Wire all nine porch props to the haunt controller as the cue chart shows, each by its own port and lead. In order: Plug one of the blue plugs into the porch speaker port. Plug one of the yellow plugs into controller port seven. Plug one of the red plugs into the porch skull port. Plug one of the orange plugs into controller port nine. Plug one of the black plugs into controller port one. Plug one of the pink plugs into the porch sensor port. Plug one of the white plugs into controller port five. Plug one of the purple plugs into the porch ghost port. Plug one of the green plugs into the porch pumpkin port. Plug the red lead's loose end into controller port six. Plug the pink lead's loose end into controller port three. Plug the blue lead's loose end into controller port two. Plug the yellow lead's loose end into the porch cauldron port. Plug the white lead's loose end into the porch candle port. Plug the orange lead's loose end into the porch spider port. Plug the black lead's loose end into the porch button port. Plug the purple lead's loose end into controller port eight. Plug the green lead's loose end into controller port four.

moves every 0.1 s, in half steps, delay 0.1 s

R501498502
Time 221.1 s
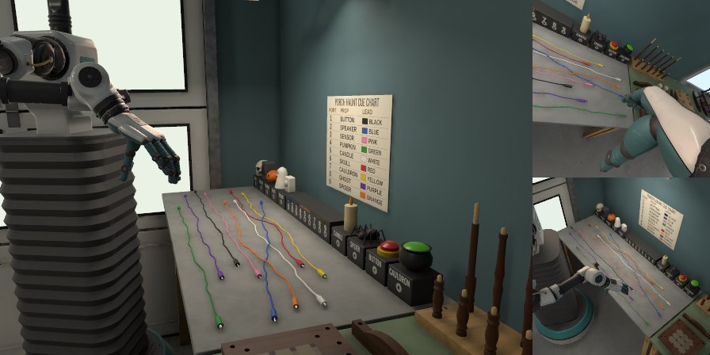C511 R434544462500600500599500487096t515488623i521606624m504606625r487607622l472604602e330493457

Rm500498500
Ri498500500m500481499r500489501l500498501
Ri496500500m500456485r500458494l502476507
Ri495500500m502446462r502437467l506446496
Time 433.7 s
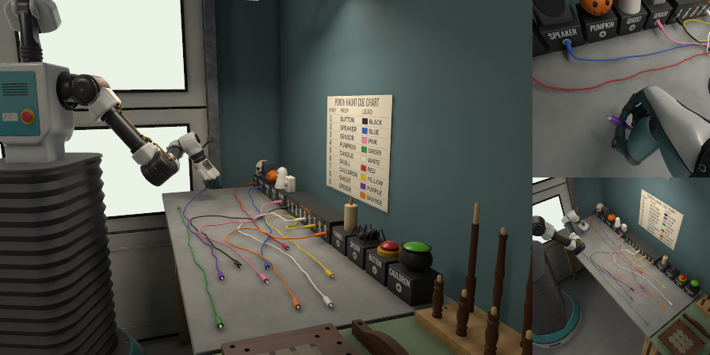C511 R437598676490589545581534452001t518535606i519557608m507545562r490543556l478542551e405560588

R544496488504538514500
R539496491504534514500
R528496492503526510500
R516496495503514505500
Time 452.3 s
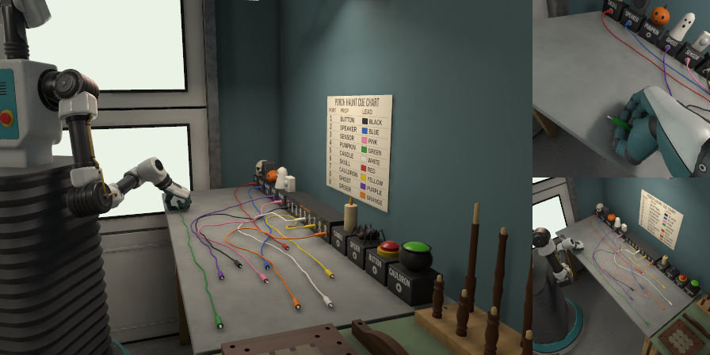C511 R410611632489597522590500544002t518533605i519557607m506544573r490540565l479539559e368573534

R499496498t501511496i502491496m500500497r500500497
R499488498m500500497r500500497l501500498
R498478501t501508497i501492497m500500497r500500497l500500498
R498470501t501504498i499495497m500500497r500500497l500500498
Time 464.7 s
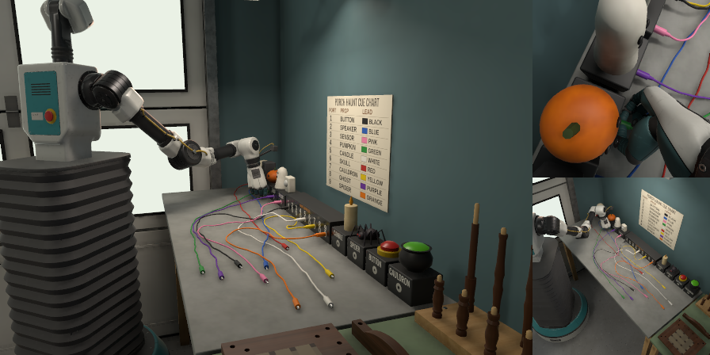C511 R493606678512579560519557420000t516537605i519556608m506545562r490543556l478541551e421553616

R508490498
R507490500
R508490502
hold
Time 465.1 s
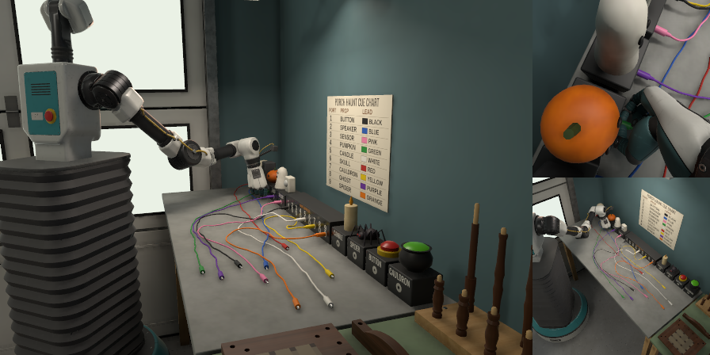C511 R493606678512579560519557420000t516537605i519556608m506545562r490543556l478541551e422553616

hold
R503492501502498499500t505518489i504481487
R500494500500494500500t502507497i501493497
R497494499500494500500t500499500i500501500
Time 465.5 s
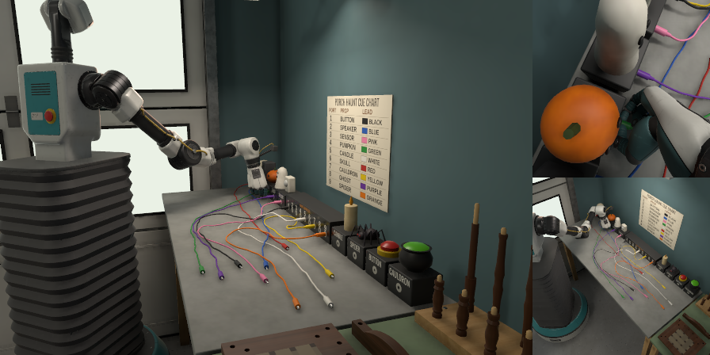C511 R493606678512579560519557420000t516536606i519556608m506545562r490543556l478541551e422553616

R496496498500494500500t500497500i500503500
R493498497t500495500i500504499
R492496495500496500500t501493500i499507499m500499505r500498504l500499504
R488484496t501494501m500498507r500499504l500499503
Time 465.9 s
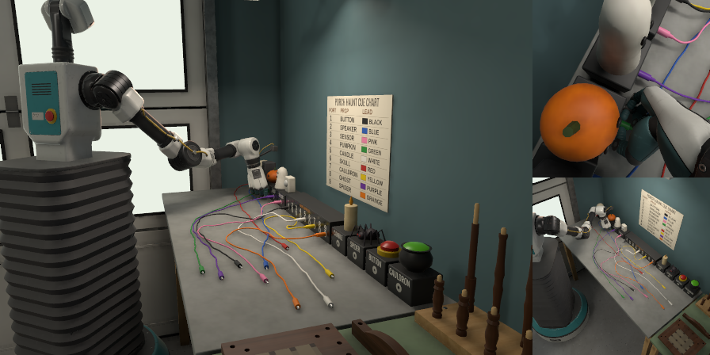C511 R493606678510579560522557421006t516532606i518560608m506545563r490543556l478541551e422554615

R485472495t501499501i499503501m500499508r500498507l501498505
R477468493m500500506l501500503
R468470489t501502500i500499500m500500504r500500503l500500503
R452474487r500500502l500500502
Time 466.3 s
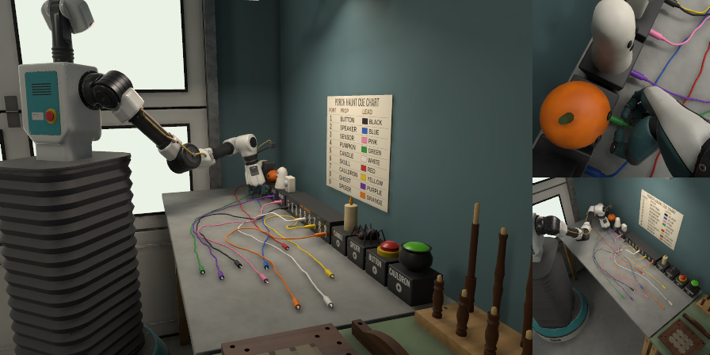C511 R490602676509579560522557421010t517529607i517565608m506543572r490540563l478540556e421556612

R444476485m500500502r500500502
R447482485l501500501
R461484489r500500501l501500501
R477490493
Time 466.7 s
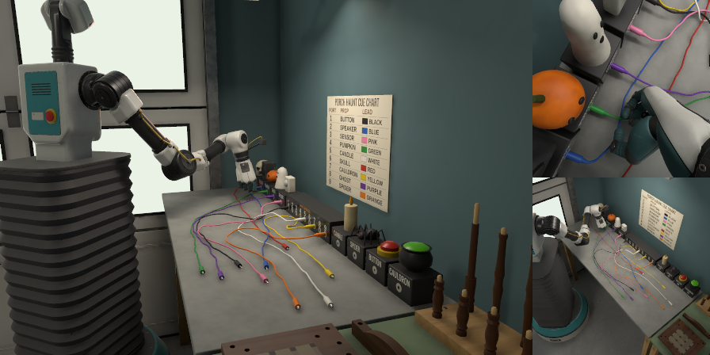C511 R480598674509579560523557421009t518530606i518564608m506543574r490541565l479540558e418561606

Rl500499501
hold
R497496499l500500501
hold
R489496493t500496500i500503500
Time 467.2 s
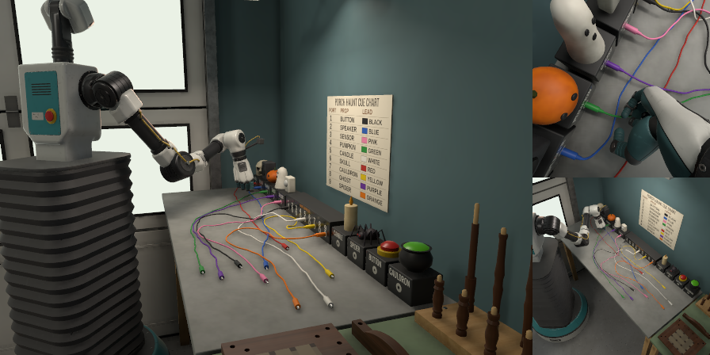C511 R478597673509579560522557421009t518530606i518564608m506543574r490540566l479539560e417562604

R478496483
R461496470
R447496457
R439496453
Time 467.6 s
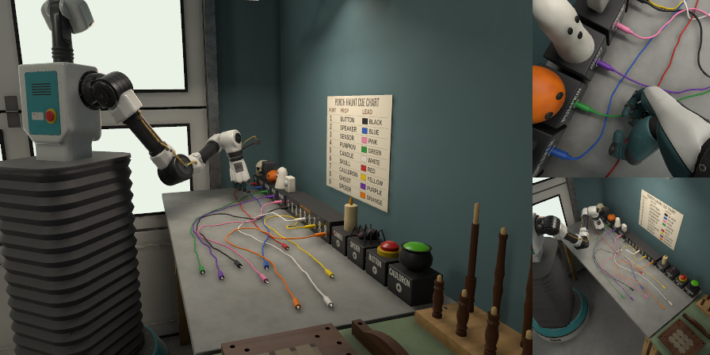C511 R474597669509579560522557421014t518526606i518567608m506543574r490541566l479539560e416564600

R439496453
R448496459
R461498470
R475498482
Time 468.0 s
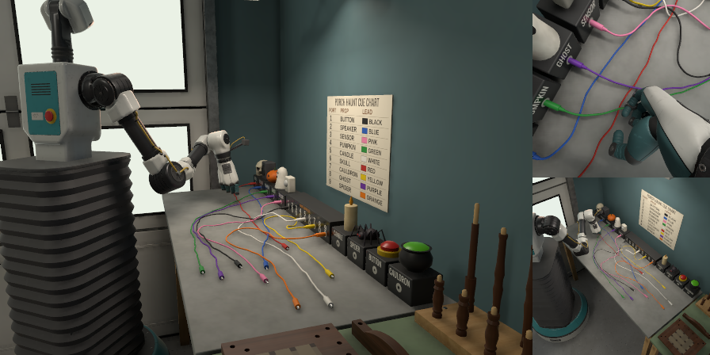C511 R463597661510579560523557421014t518526606i518567608m506543574r490541566l479539560e411569589

R488498491
hold
hold
hold
B501500497
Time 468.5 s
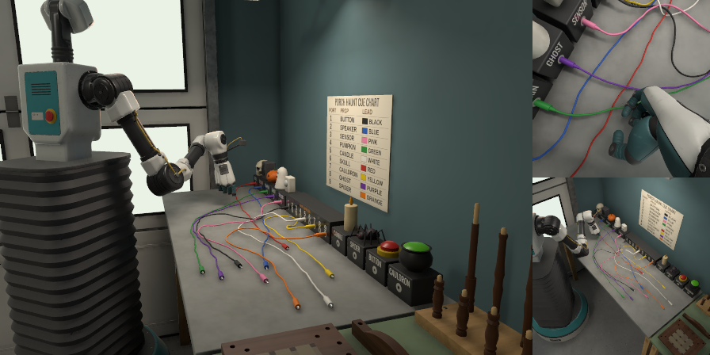C511 R461597659509579560522557421014t518526606i518567608m506543574r490541566l479539560e410570585

B503499490
B506499478
B509498465
B512498454
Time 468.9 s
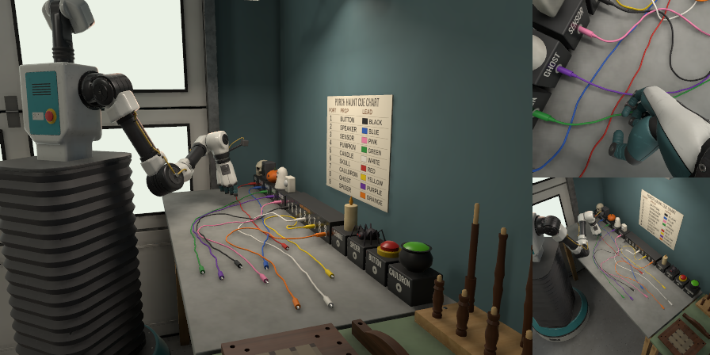C511 R463597656511579560520557421014t518526606i518567608m506543574r490541566l479539560e411570584

B514497445
B517496436
B519496429
B520495425
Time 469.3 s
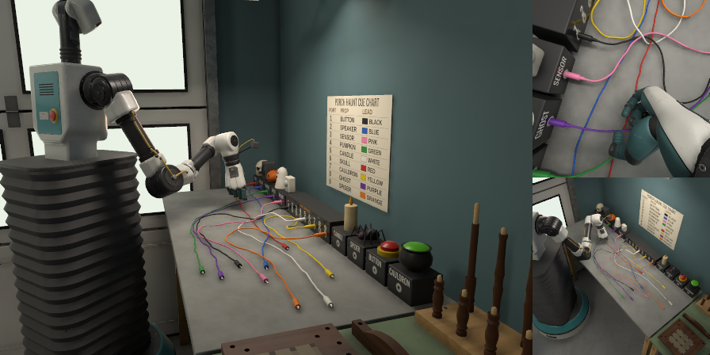C511 R475597639520579558508557418014t518526606i518567608m506543574r490541566l479539560e412570576

B521495421
B521495419
B521495419
B520495422
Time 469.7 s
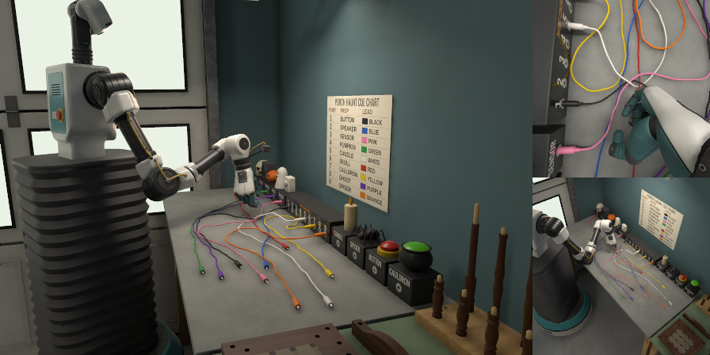C511 R489597608534579551487557419014t518526606i518567608m506543574r490541566l479539560e412570565

B519495427
B518496433
B516497441
B513497449
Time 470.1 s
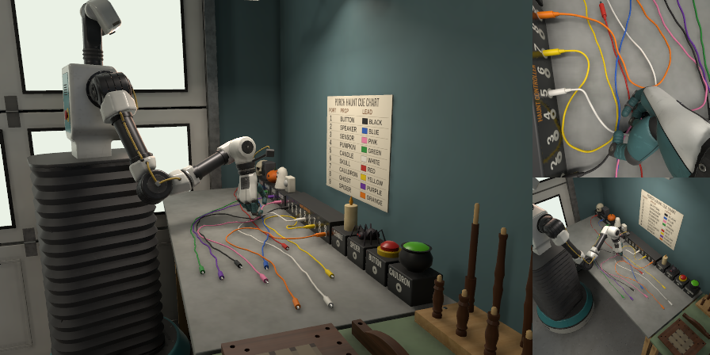C511 R494597584543579543472557423014t518526606i518567608m506543574r490541566l479539560e409570555

B510498459
B508498471
B505499484
hold
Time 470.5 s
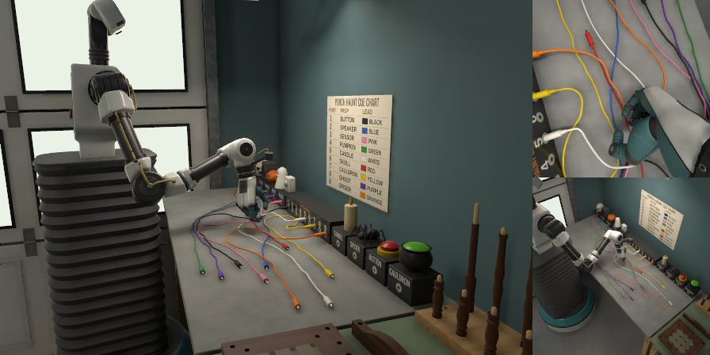C511 R494597567548579537462557427014t518526606i518567608m506543574r490541566l479539560e407570549

hold
hold
hold
hold
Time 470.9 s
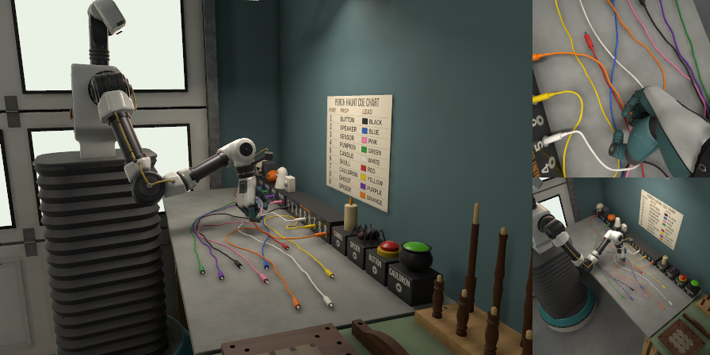C511 R494597567548579537462557428014t518526606i518567608m506543574r490541566l479539560e407570549

R510496485495502503500
R520496467487504505500
R533496445478506511500
R539498432473508514500
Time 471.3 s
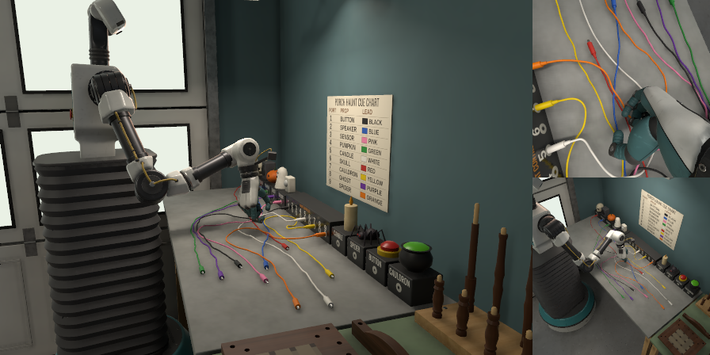C511 R496597564547581534460554426014t518526606i518567608m506543574r490541566l479539560e409569549

R543500420470510516500
R540502415468510517500
R535504414467508520500
R530506417468508521500
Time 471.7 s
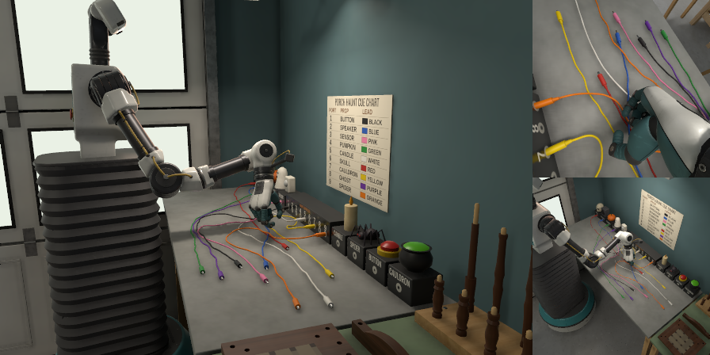C511 R505598546538591512450532420014t518526606i518567608m506543574r490541566l479539560e419564552

R524508423470508520500
R518510429472506519500
R512508442477504516500
R506506459484504512500
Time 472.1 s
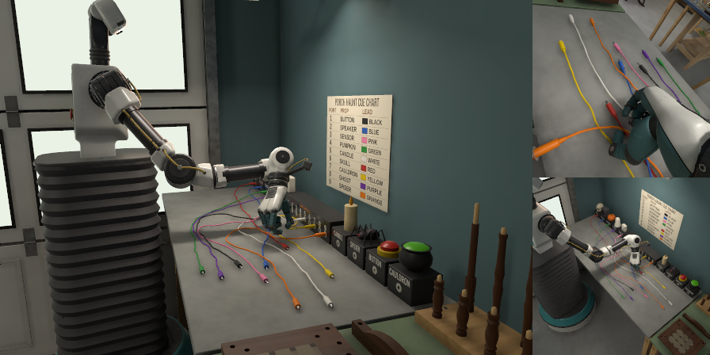C511 R509601530525597493443509418014t518526606i518567608m506543574r490541566l479539560e430557556

R501502478491502508500
hold
hold
hold
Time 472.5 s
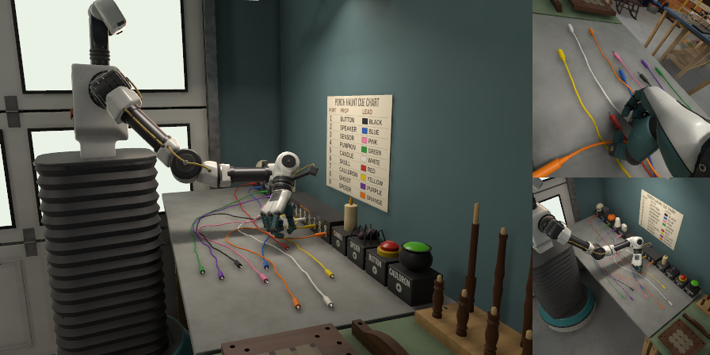C511 R510602526520597488442502418014t518526606i518567608m506543574r490541566l479539560e434554558

R497508490502500496500
R494520483504500495500
R493526481504500495500
R494524490
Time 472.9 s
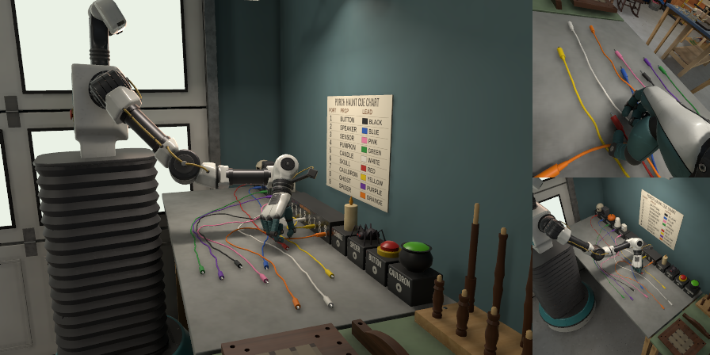C511 R510605524522597489442504418014t518526606i518567608m506543574r490541566l479539560e433554557

R495520496
R497518499
R498516501
R498512501
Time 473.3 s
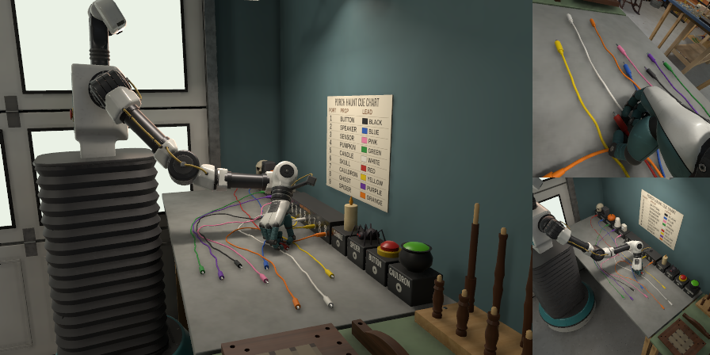C511 R509610523523597490442505418014t518526606i518567607m506543574r490541566l479539560e433555556

hold
Rt499500500
R499508503503500501500i499501502
hold
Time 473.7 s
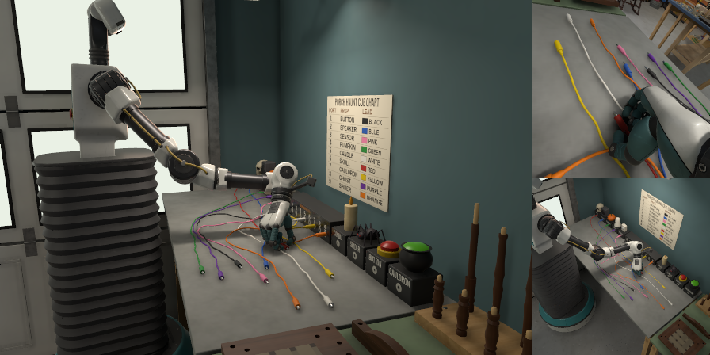C511 R509610523523597489442504419014t517526607i518567606m506543574r490541566l479539560e433555557

Ri499502503
R498508504
Rt500505500i500497502
hold
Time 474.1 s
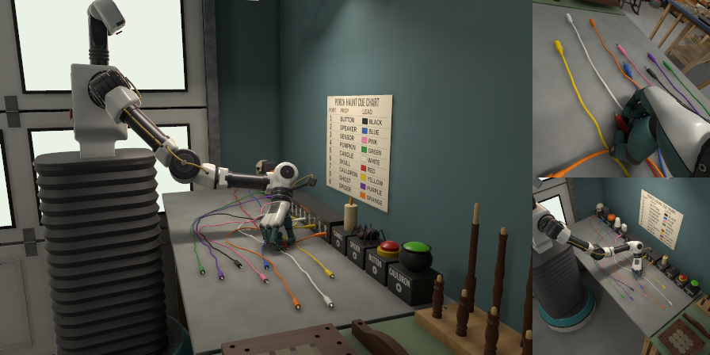C511 R509610523522597489442504419014t517526607i517567606m506543574r490541566l479539560e434554557

Ri500499502
Rt501503500i500502501
Rt500502500
Rt500499499i500501501
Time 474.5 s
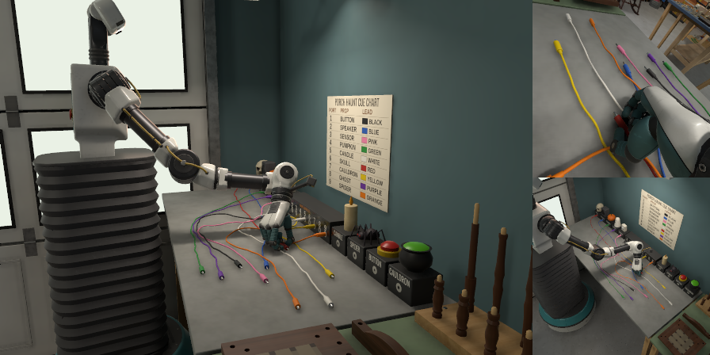C511 R509610522522597489442504419009t518531607i518566606m506543574r490541566l479539560e433554557

Rt500503497i500494499m500500499r500500499l500500499
Rt500501500i500497502m500501500r500500501l501500500
Rt500503501i499502502r500500501
hold
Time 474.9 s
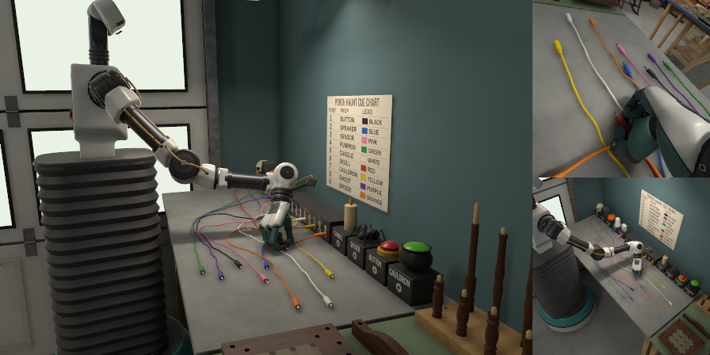C511 R509610522522597489442504419007t518532606i518565606m506544574r490540566l479539560e433554557

hold
Rt500502500m500499500
hold
Rt500502498i500497501r500500499l500500499
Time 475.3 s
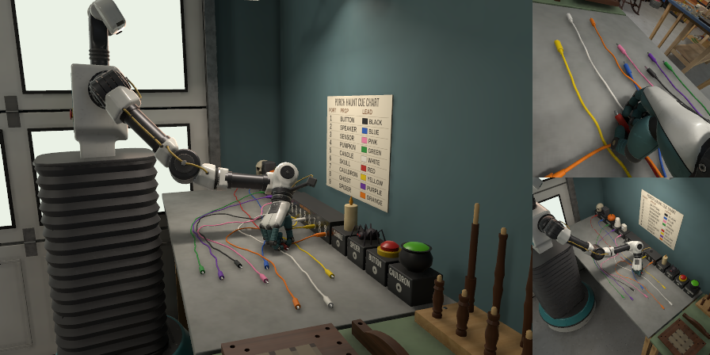C511 R509610523522597489442505419006t518534607i518567606m506544574r490540566l479539560e434554557

Rt501511492i502488496m500500497r500500497l500500498
Rt503520487i504481491m500500497l500500497
Rt503520488i504480490m500500497r500500497
Rm500500497r500500497l501500497
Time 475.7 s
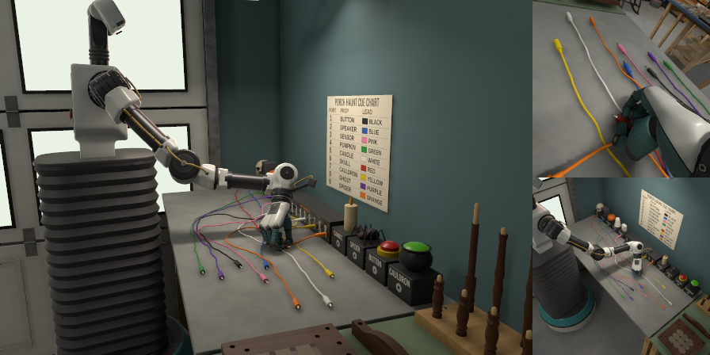C511 R509611523522597490442505419000t518540603i521562604m506543572r490540564l479539557e433554557

R499498503m500500497r500500497
R496492505t503518488i503481490m500500497r500500497l500500498
R496482505t503519487m500500497r500500497l500500498
R495472503i504480488m500500497l500500498
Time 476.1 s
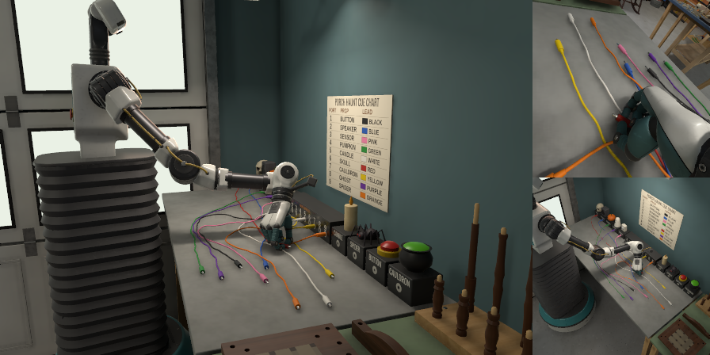C511 R510610523522597490442505419000t518541604i518562605m506543568r491540560l479539555e433554557

R496462500t503520485i504478487m500500497r499501498l500501498
R496454500
R497452499t503521484m500501498r500501498l500501499
R498456501
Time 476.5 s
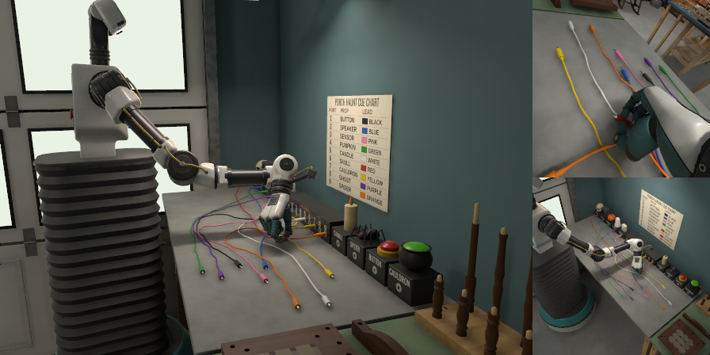C511 R509603523523597490442505419000t518541605i519561607m506543564r490541558l479540552e432555555

R498470501
Ri504478485m500501499r499502499l500501499
R498492501
hold
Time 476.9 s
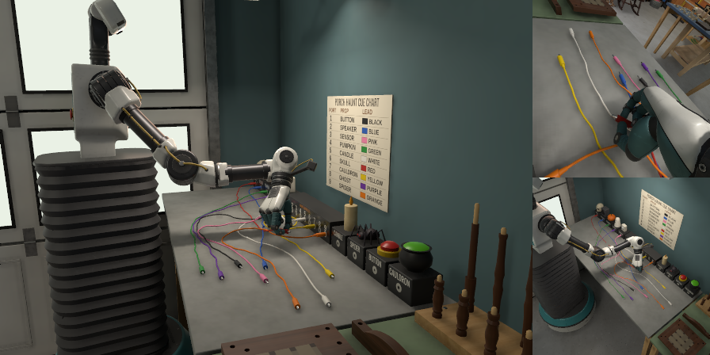C511 R509599523523597490442505419000t517541605i519561607m506545563r490542556l478541551e433554553

hold
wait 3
R496498516499488498500t504518487i504481488
R496500533499476498500t503515489i503484490
R497502549499466498500t502513491i503485492
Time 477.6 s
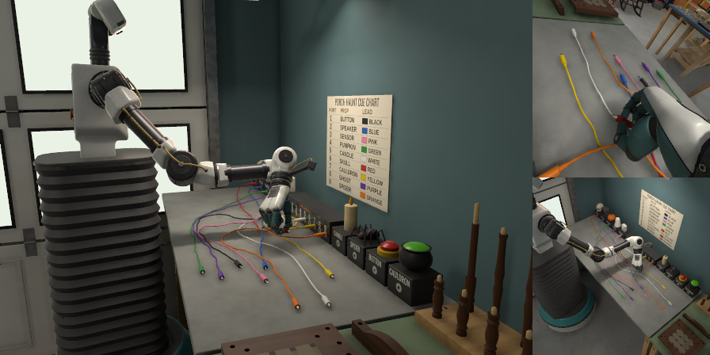C511 R509598524523597491444505417000t517541605i518561607m506545563r490543556l478542551e432555553

R499500552499462498500t502512492i502487493
R499502552499460498500t502511493i502488494
R497504553500460500500t501510493i502489494
R499504552499462498500
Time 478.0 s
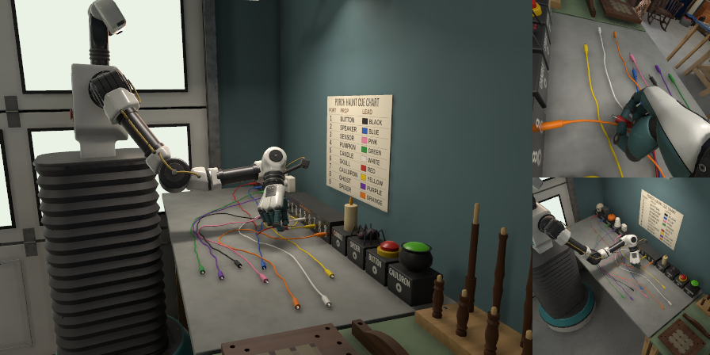C511 R509600535526597497469505405000t518541605i519561607m506545563r490543556l478542551e425561555

R499502552499460498500t502509494i502490495
R499502552499460498500i502490495
R499500552499460498500
R500502554499460498500t501509494
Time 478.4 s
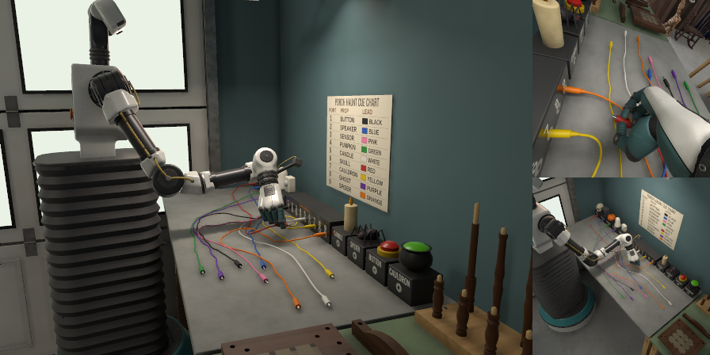C511 R509601545526596503495504400000t518540605i519561607m506545563r490543556l478542551e419565557

R500504554499462498500
R504508554499462498500
R509514550499466498500
R517518536499476498500
